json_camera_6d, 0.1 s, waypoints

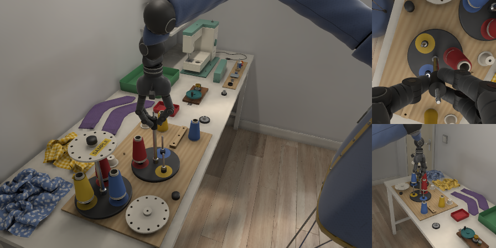R -109 -15 912, -4 81 58, -100 -5 1, 9, tips 0 -16 176, 15 14 177, -15 18 178. Base. Camera 1503, 4 -81 -58
{"arm": {"position": [-0.109, -0.015, 0.912], "rotation": [-0.033, 0.582, -0.813, -0.999, -0.048, 0.005], "gripper": 0.009, "thumb": [0.000, -0.016, 0.176], "index": [0.015, 0.014, 0.177], "middle": [-0.015, 0.018, 0.178]}, "base": [0.000, 0.000, 0.000]}

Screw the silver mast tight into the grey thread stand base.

{"arm": {"position": [-0.108, -0.015, 0.912], "rotation": [-0.032, 0.582, -0.812, -0.999, -0.046, 0.007], "gripper": 0.014, "thumb": [0.000, -0.019, 0.176], "index": [0.015, 0.017, 0.177], "middle": [-0.015, 0.021, 0.178]}, "base": [-0.001, 0.000, 0.000]}
